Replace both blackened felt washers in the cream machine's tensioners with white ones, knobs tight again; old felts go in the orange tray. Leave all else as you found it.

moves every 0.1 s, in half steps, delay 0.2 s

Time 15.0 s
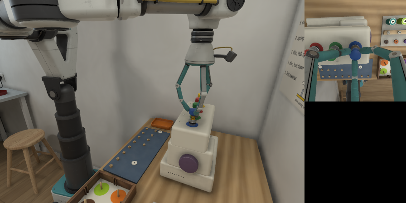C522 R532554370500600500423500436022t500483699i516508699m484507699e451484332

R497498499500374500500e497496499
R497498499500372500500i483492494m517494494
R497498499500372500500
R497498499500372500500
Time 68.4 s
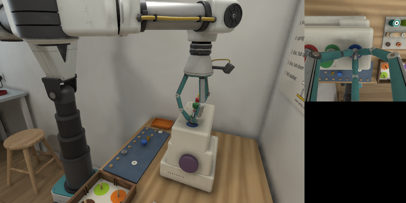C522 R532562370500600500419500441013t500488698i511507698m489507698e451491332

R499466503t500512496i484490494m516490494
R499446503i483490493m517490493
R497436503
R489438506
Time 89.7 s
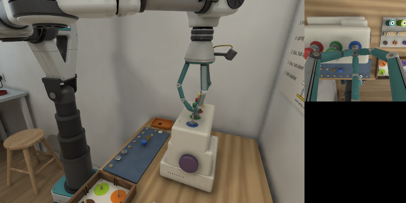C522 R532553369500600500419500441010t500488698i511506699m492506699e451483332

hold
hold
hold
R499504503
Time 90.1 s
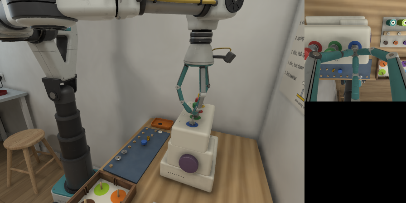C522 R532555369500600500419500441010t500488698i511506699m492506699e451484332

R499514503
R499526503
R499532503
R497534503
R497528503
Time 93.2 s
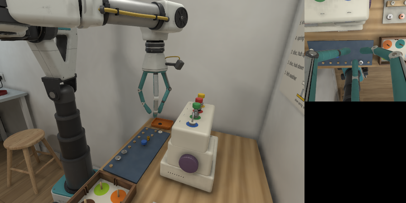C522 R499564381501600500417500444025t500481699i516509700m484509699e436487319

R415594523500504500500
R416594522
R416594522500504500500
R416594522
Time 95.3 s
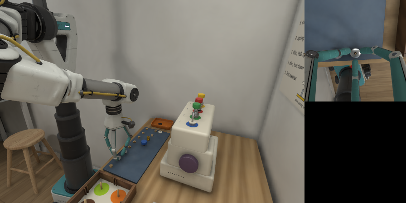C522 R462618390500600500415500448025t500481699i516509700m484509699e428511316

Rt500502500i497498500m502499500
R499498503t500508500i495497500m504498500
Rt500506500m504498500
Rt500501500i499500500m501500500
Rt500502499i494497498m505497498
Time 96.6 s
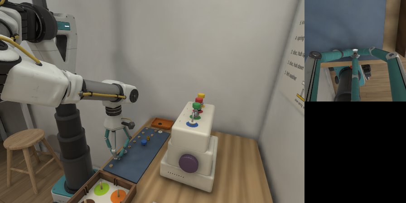C522 R462618390500600500415500448012t500488699i511506699m488507699e428511316

R515412499t500512496i482490492m518490493
R540406494t500513496e500450489
R564402487t500513495m518490492
R579398484
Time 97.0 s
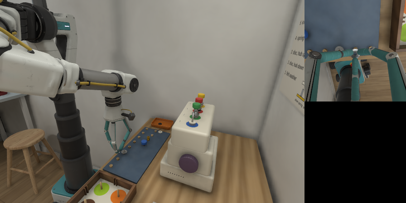C522 R463607390501600500415501448012t500488698i511506699m488507699e427506314

R583396482501498502500
R585396482501496502500
R585396482500496500500
R587398481500496500500
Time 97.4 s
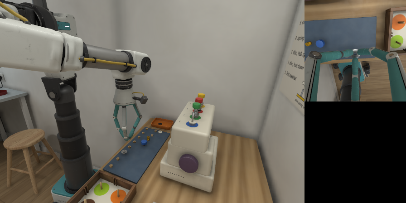C522 R476590387500600500415500448012t500488698i511506699m488507699e429498314

R585398482499496498500
R585398482500496500500e528454519
R586398484499496498500
R589400480497496499500
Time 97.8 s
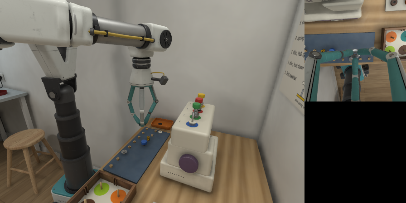C522 R492572383500600500416500446012t500488698i511506699m488507699e433491317

R592408477497496499500
R602422471500496500500
R608444465500496500500
R609468460499496498500
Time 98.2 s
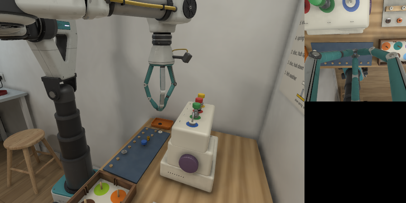C522 R505556380500600500417500444012t500488698i511506699m488507699e440483322

R600488459
R570512470499498498500
R539528484
R515530494
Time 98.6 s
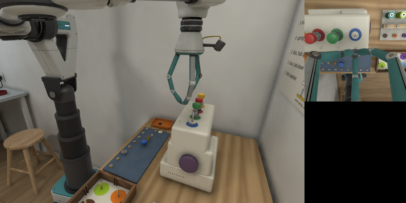C522 R527547372499600500419500442012t500488698i511506699m488507699e449480330

R504520499
hold
hold
hold
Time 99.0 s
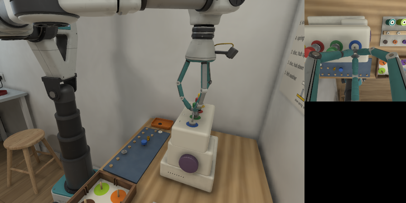C522 R532552369499600501419500441012t500488698i511506699m488507699e451482333

hold
R497500503
R497502503
R499506503
R499508503
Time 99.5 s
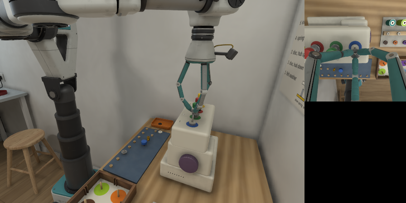C522 R532552369500600500419500441012t500488698i511506699m488507699e451483332

hold
R497502503
hold
hold
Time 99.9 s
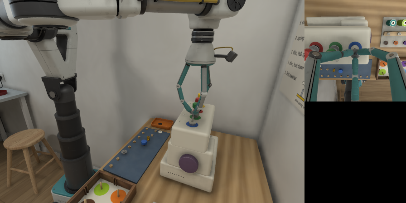C522 R533554369500600500419500441012t500488698i511506699m488507699e451483332

hold
R499504503
R499512503
R499522503
R498528505
R498530505
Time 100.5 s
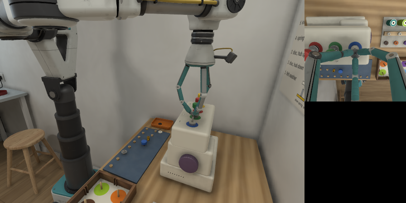C522 R532555369500600500419500441012t500488698i511506699m488507699e451484332

R497526503t500512496
R499516503t500508497i487493494m513493494
Rt500499500i498499498m503498498
R499500503t500494501i505503500m496502500
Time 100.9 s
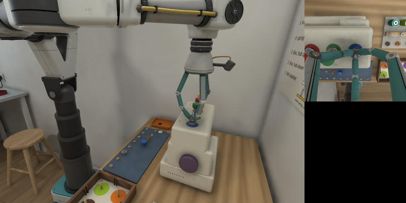C522 R532561370500600500419500441012t500488698i511506699m488507699e451486332

Rt500493502i506504501m495503501
Rt500494501i506504501
hold
hold
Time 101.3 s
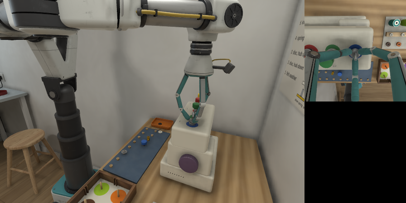C522 R532562370500600500419500441020t500483699i514508699m486508699e451487332

Ri500499500
Ri499499500
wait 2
R499482503
R499466503
R499446503
R495440504
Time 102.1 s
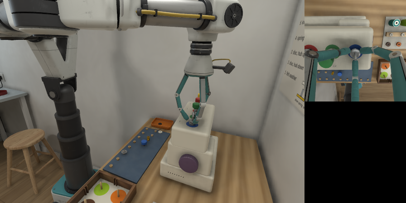C522 R532562369500600500419500441025t500481699i516509699m483509699e451487332

R491438505
R481446511
R453462524e477480479
R423482535
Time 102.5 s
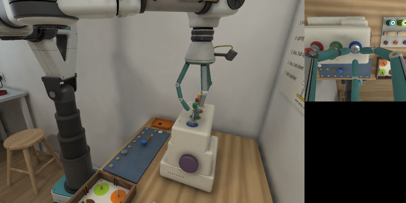C522 R532552370500600501419500441025t500481699i516509699m483509699e451483332

R399506543
R392524548
R397550550
R406568547
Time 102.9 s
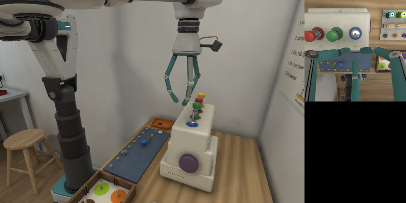C522 R523548374500600500419500441025t500481699i516509699m483509699e446480327

R414584544
R420590542
R421594542e482538485
R423594541500500500500
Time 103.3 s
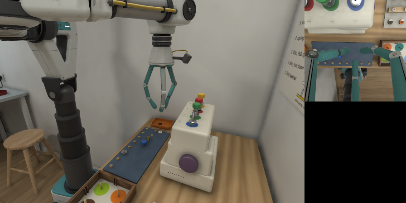C522 R506557382501600500419500441025t500481699i516509699m483509699e440485321

R423594539
R421594542
R423594539
R423596539
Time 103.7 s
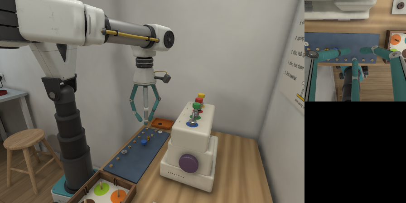C522 R490576389500600500419500441025t500481699i516509699m483509699e437492319

R423596539
R425594540e502546510
R436592534
R450586527
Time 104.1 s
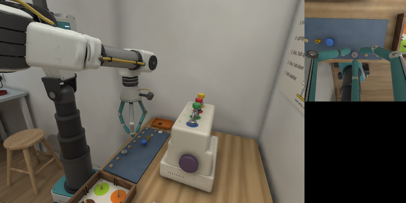C522 R477594396500600500419500441025t500481699i516509699m483509699e437501320

R468570516
R484548508
R495522504
R499508503
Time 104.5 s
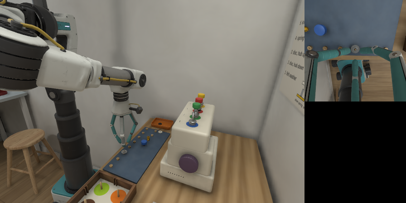C522 R467610401500600500419500441025t500481699i516509699m483509699e438509322

hold
hold
hold
R499512503
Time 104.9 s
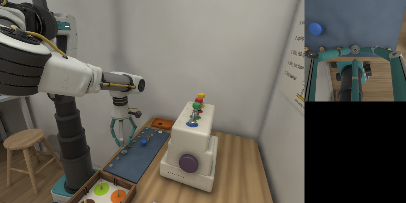C522 R467613401500600500419500441025t500481699i516509699m483509699e437511323

R501528502
R501536502
R501530502
R498518501
hold
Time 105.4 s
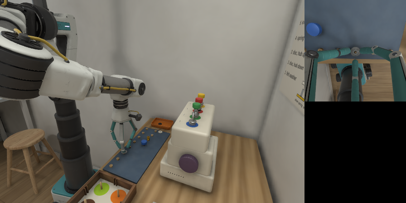C522 R467616401500600500419500441025t500481699i516509699m483509699e438513323

hold
Rt500502500i498499500m502499500
Rt500508500i493496500m507496500
Rt500502499i498499499m503499499
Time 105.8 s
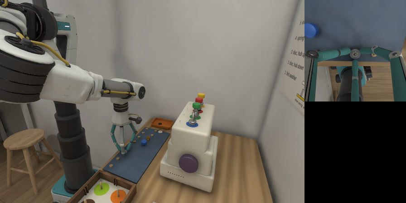C522 R467619401500600500419500441025t500481699i516509699m483509699e438514324

Rt500505498i493496497m508496497
Rt500507498i490494497m510494497
Rt500508498i490494497m510494497
hold
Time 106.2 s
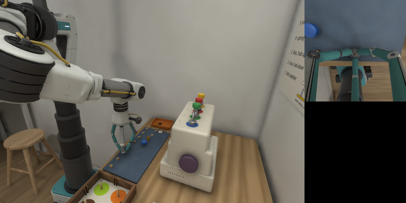C522 R467619401500600500419500441014t500487698i512506698m488507698e438514324

hold
R499472503t500508498i488494496m512493496
R501444502t500511497i484491494m516491494
R506420500t500512496i483491493m517490493
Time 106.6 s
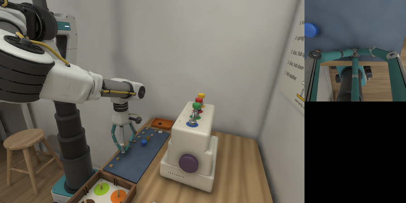C522 R467619401500600500419500441013t500488698i511506699m489507699e437514324

R513414495t500513495i482490492m519490492e496452484
R535406485
R556400473i482489492
R570396466
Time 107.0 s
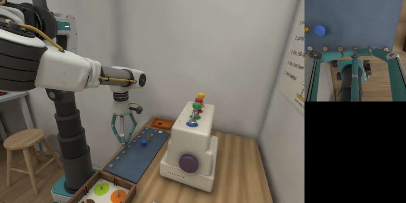C522 R469606400501600500419501441012t500489698i511507699m488506699e437508322

R576396464
R578396463
R578396463
R578396463
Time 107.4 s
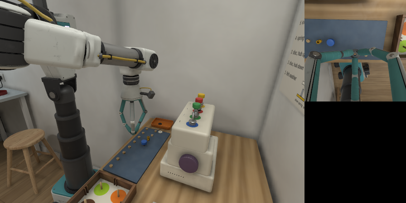C522 R481588394500600500419500441012t500489698i511507699m488506699e436499319

R576396464e508452505
R577396465e512450509
R579396465
R581402464
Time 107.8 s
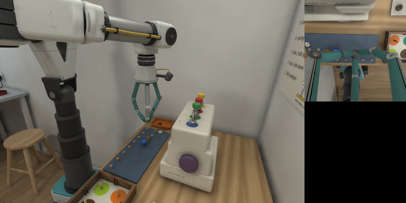C522 R494572387500600500419500441012t500489698i511507699m488506699e437491319

R586408460
R595424457
R604442453
R606470453
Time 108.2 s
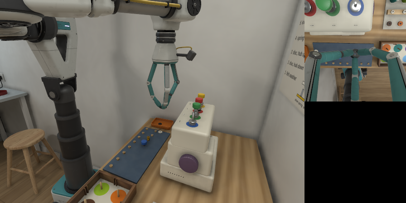C522 R510553379500600501419500441012t500489698i511507699m488506699e441483323

R599490457
R570514470
R539530484
R513530495
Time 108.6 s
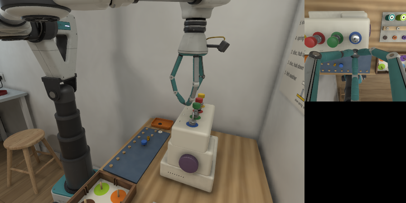C522 R529548371499600501419500441012t500489698i511507699m488506699e449480330

R503520501
hold
hold
hold
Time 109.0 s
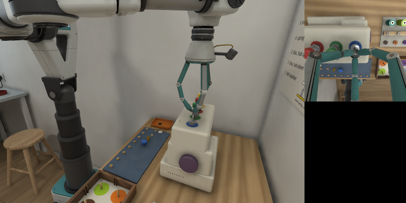C522 R532553369500600500419500441012t500489698i511507699m488506699e451482332

R496498501
hold
hold
R499500503
R499502503
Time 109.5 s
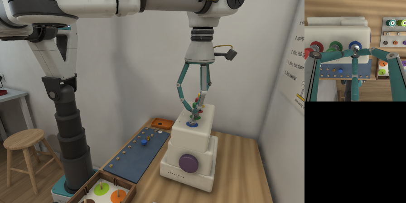C522 R532553369500600500419500441012t500489698i511507699m488506699e451483332

R499506503
R497508503
R497506503
hold
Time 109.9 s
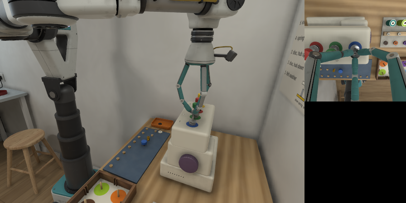C522 R532554369500600500419500441012t500489698i511507699m488506699e451483332

hold
hold
R499512503
R499528503
R499534503
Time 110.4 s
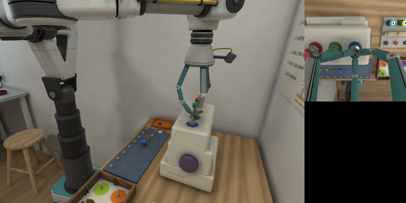C522 R532555369500600500419500441012t500489698i511507699m488506699e451484332

R499530503t500512496
R497516503t500507497i488492494m514493494
Rt500499500i498498498m504499498
Rt500493501i505502500m497503500
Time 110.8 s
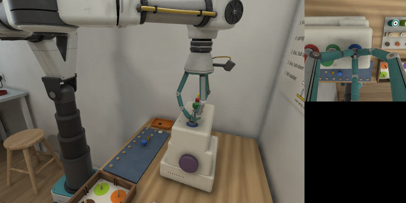C522 R532561369500600500419500441012t500489698i511507699m488506699e451486332

Rt500493501i506504501m495504500
Rt500494501
Ri502502501
hold
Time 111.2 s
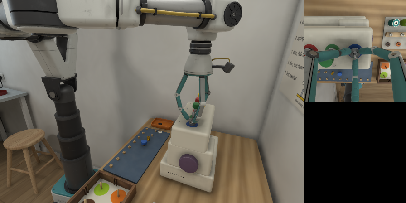C522 R532561369500600500419500441023t500482699i516509699m485509699e451487332

hold
R499482503
R499466503
R499450503
R497442503
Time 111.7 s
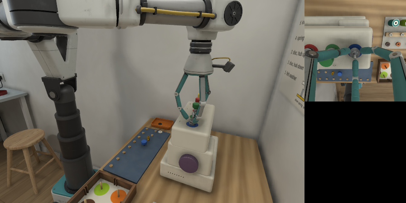C522 R532560369500600500419500441026t500481699i517510700m483510699e451486332

R491442505
R481446511t500501500i499499500m501499500
R454462521498498501500t500504499i494496498m505497499e480478482
R428480535t500501500i500499500m501499500
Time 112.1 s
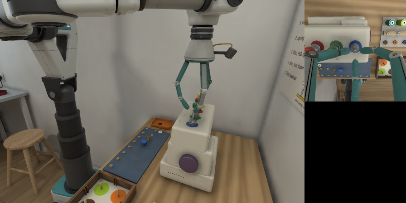C522 R532551370500600500419500441026t500481699i516510700m483510699e451482332

R408506551500496500500
R404526563i503502501m498501501
R418550573501496502500
R435568579
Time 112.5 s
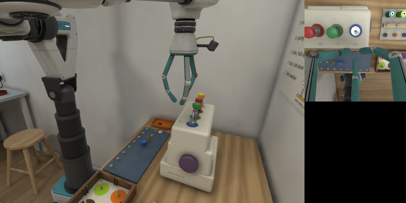C522 R519549376501600500420501440022t500482699i516508699m485509699e446479327

R454582583501496502500
R462590582501496502500
R466592583501496502500
R466592581500496500500
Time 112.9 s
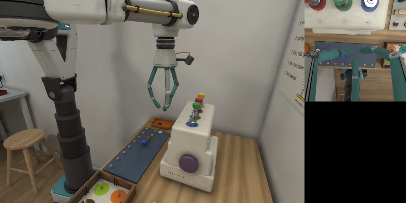C522 R509559387500600500421500439024t500482699i516509700m484509700e445484326

R468592582500496500500e529542532
R466592581500496500500e527544533
R468592580500496500500e529546538
R466592581502496499500e528550543
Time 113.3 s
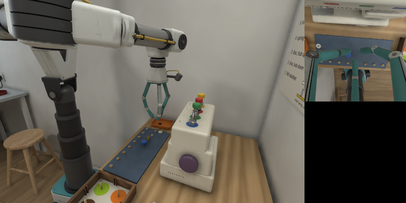C522 R503578403500600499423499436024t500482699i516509700m484509700e451492332

R468592580
R469590577
R474590567500498500500
R479586553
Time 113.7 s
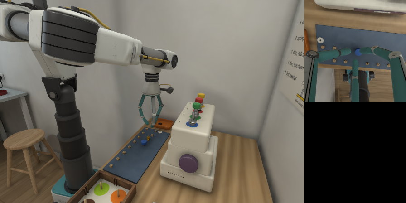C522 R497595417500600500424500435024t500482699i516509700m484509700e457501340

R486568533
R493546515
R496522506
R498508501
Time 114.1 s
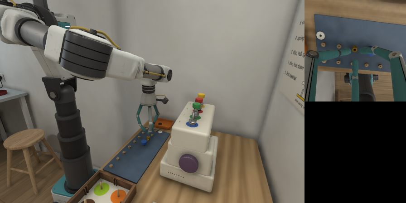C522 R494609426499600500425499434024t500482699i516509700m484509700e460510348

hold
hold
hold
R499504503
R499512503
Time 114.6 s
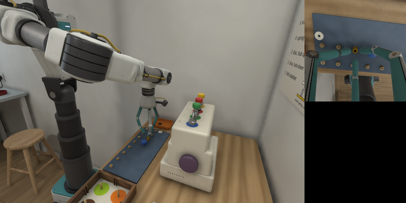C522 R494611426500600500425500434024t500482699i516509700m484509700e460512349

R499522503
R500528500
R500530500
R498528501
